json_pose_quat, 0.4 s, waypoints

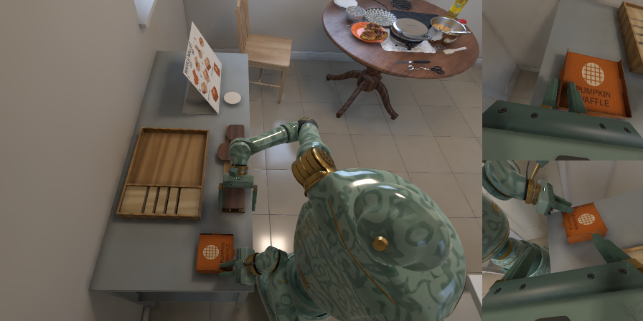R 268 -310 140, 34 75 -57, 91 -41 0, 110. L 384 -138 54, 71 -28 -65, -40 -92 -4, 20. Base. Camera 437 46 1049, -24 -50 -84, -92 38 4
{"right": {"position": [0.268, -0.310, 0.140], "rotation": [0.251, -0.743, -0.481, -0.392], "gripper": 0.110}, "left": {"position": [0.384, -0.138, 0.054], "rotation": [0.067, 0.887, -0.192, 0.415], "gripper": 0.020}, "base": [0.000, 0.000, 0.000]}

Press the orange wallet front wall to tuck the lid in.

{"left": {"position": [0.379, -0.131, 0.079], "rotation": [0.069, 0.886, -0.191, 0.418], "gripper": 0.060}}
